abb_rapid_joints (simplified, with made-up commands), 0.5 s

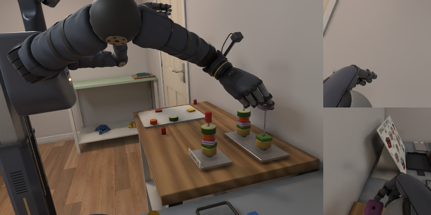R joints 111 53 -126 90 -130 81 -23, 646 -475 152, 60 -13 -79, -18 -98 2, 18, tips 15 23 124, 15 68 126, 7 44 67, -10 41 59, -22 40 54. L joints 81 21 -46 122 16 -93 113, 551 17 476, 67 -67 -31, -74 -57 -36, 96, tips 15 12 123, 21 -106 124, 4 -106 125, -13 -107 122, -28 -104 102. Torso joints 699. Camera 207 -906 324, 30 91 -28, 94 -33 -9
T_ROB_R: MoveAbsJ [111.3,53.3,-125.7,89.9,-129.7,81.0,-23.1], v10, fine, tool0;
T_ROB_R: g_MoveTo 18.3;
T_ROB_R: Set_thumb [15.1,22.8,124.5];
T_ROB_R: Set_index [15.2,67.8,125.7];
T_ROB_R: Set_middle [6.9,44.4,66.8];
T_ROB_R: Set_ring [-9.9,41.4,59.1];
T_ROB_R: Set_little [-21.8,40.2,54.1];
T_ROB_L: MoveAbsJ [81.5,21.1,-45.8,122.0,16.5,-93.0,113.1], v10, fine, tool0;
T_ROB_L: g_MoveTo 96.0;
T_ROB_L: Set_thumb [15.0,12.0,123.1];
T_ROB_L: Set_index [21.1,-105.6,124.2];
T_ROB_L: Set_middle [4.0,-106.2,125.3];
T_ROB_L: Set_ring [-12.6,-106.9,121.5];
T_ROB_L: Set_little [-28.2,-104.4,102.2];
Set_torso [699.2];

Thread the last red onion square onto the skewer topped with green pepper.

T_ROB_R: MoveAbsJ [103.1,52.7,-123.7,88.1,-134.1,78.5,-18.9], v150, fine, tool0;
T_ROB_R: g_MoveTo 2.8;
T_ROB_R: Set_thumb [15.4,29.0,123.5];
T_ROB_R: Set_index [15.1,61.0,123.8];
T_ROB_R: Set_middle [6.8,44.4,67.0];
T_ROB_R: Set_ring [-10.0,41.4,58.9];
T_ROB_R: Set_little [-21.4,40.2,54.3];
T_ROB_L: MoveAbsJ [81.4,21.2,-45.8,122.0,16.5,-92.9,113.1], v10, fine, tool0;
